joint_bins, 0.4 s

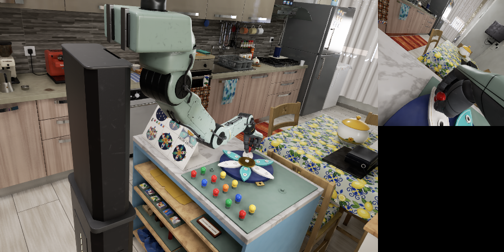R joints -19 42 47 -10 -51 16, 814 248 58, 5 1 -100, 99 12 6, 11, tips 18 39 149, 31 70 150, 8 69 149, -14 52 67. Torso joints 737. Base. Camera -307 -632 812, 55 72 -43, 82 -56 11

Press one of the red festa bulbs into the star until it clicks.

128 121 153 131 110 124 1 128 128 128 128 128 128 128 128 128 128 128 128 128 128 128 128
